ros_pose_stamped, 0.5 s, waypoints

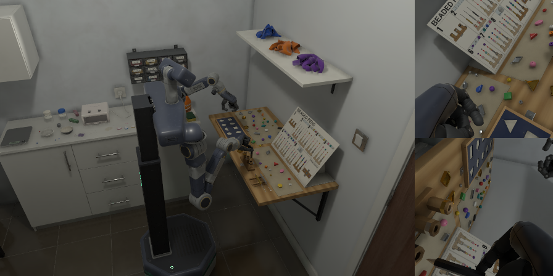R 449 -78 1009, 85 -16 -50, 18 98 0, 0, tips 15 36 124, 16 57 126, 6 45 63, -10 42 56, -22 42 51. L 441 260 1064, 0 0 -100, -87 50 0, 13, tips 17 -27 107, 17 -67 108, 6 -43 74, -10 -40 66, -21 -39 59. Base. Camera -194 -1367 2062, 24 79 -57, 96 -29 0
right_pose: {position: {x: 0.4493, y: -0.0778, z: 1.0094}, orientation: {x: 0.080, y: 0.863, z: -0.046, w: 0.497}}
right_gripper: {position: 0.0000}
right_thumb: {thumb_x: 0.0150, thumb_y: 0.0361, thumb_z: 0.1238}
right_index: {index_x: 0.0159, index_y: 0.0568, index_z: 0.1256}
right_middle: {middle_x: 0.0063, middle_y: 0.0450, middle_z: 0.0631}
right_ring: {ring_x: -0.0104, ring_y: 0.0421, ring_z: 0.0562}
right_little: {little_x: -0.0219, little_y: 0.0418, little_z: 0.0509}
left_pose: {position: {x: 0.4413, y: 0.2599, z: 1.0637}, orientation: {x: 0.501, y: -0.866, z: 0.002, w: 0.000}}
left_gripper: {position: 0.0125}
left_thumb: {thumb_x: 0.0169, thumb_y: -0.0275, thumb_z: 0.1068}
left_index: {index_x: 0.0172, index_y: -0.0667, index_z: 0.1082}
left_middle: {middle_x: 0.0062, middle_y: -0.0433, middle_z: 0.0745}
left_ring: {ring_x: -0.0101, ring_y: -0.0399, ring_z: 0.0663}
left_little: {little_x: -0.0214, little_y: -0.0392, little_z: 0.0591}
base: {forward: 0.0000, left: 0.0000, turn_left: 0.000}

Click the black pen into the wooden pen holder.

right_pose: {position: {x: 0.4482, y: -0.0798, z: 1.0050}, orientation: {x: 0.056, y: 0.864, z: -0.023, w: 0.499}}
right_thumb: {thumb_x: 0.0170, thumb_y: 0.0493, thumb_z: 0.1195}
right_index: {index_x: 0.0181, index_y: 0.0424, index_z: 0.1202}
right_middle: {middle_x: 0.0062, middle_y: 0.0451, middle_z: 0.0634}
right_ring: {ring_x: -0.0106, ring_y: 0.0424, ring_z: 0.0560}
right_little: {little_x: -0.0212, little_y: 0.0410, little_z: 0.0515}
left_pose: {position: {x: 0.4413, y: 0.2599, z: 1.0636}, orientation: {x: 0.501, y: -0.866, z: 0.002, w: 0.000}}
left_gripper: {position: 0.0126}
left_thumb: {thumb_x: 0.0170, thumb_y: -0.0274, thumb_z: 0.1068}
left_index: {index_x: 0.0168, index_y: -0.0668, index_z: 0.1082}
left_middle: {middle_x: 0.0062, middle_y: -0.0434, middle_z: 0.0746}
left_ring: {ring_x: -0.0101, ring_y: -0.0400, ring_z: 0.0664}
left_little: {little_x: -0.0209, little_y: -0.0392, little_z: 0.0598}
base: {forward: -0.0001, left: 0.0000, turn_left: 0.000}
